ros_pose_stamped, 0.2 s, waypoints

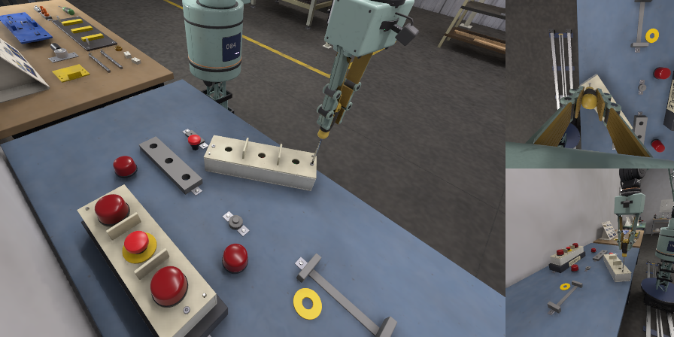R 898 -391 233, 0 -1 -100, -15 -99 1, 30. Base. Camera 1085 -895 569, -43 53 -74, 72 69 8
pose: {position: {x: 0.8975, y: -0.3914, z: 0.2332}, orientation: {x: 0.997, y: -0.077, z: -0.001, w: 0.003}}
gripper: {position: 0.0305}
base: {forward: 0.0000, left: 0.0000, turn_left: 0.000}

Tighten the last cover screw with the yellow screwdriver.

pose: {position: {x: 0.8968, y: -0.3897, z: 0.2371}, orientation: {x: 0.999, y: 0.042, z: 0.000, w: -0.001}}
gripper: {position: 0.0205}
base: {forward: 0.0001, left: -0.0001, turn_left: 0.000}
